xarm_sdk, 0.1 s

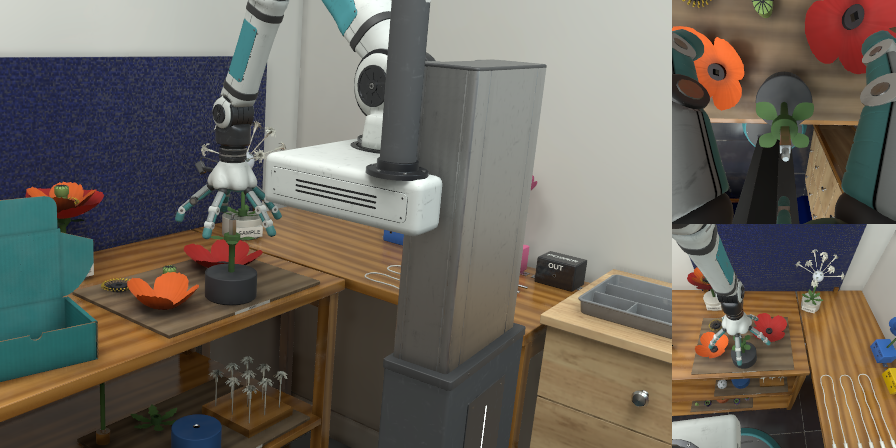R 511 -91 173, -1 -1 -100, -82 -57 1, 158, tips 0 -115 129, 109 -36 131, 68 94 130, -68 94 131, -110 -36 131. Camera -601 1117 641, 55 -79 -26, -81 -58 6
arm.set_servo_cartesian([510.5, -90.7, 173.0, 179.3, -0.3, -55.3])
arm.set_gripper_position(850)
arm.move_thumb(0.0, -114.9, 128.8)
arm.move_index(109.0, -35.6, 131.0)
arm.move_middle(68.2, 94.0, 130.2)
arm.move_ring(-68.0, 93.8, 130.6)
arm.move_little(-109.8, -35.7, 130.5)

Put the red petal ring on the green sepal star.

arm.set_servo_cartesian([510.2, -90.9, 205.3, 179.3, -0.2, -55.3])
arm.move_thumb(0.0, -104.9, 137.8)
arm.move_index(99.0, -32.6, 138.0)
arm.move_middle(61.2, 85.0, 137.2)
arm.move_ring(-62.0, 84.7, 137.6)
arm.move_little(-99.8, -32.7, 137.5)
